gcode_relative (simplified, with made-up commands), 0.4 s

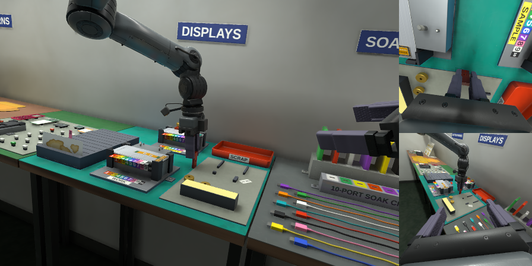R 173 -89 250, 69 68 -26, 72 -58 38, 94. L 464 246 48, 2 -9 -100, 99 -10 3, 21. Base. Camera -270 28 316, 93 26 -25, 29 -95 10

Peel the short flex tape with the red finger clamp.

T2 G91 G1 X-35.2 Y2.8 Z0.0 A0.0 B0.0 C0.0 S0.1
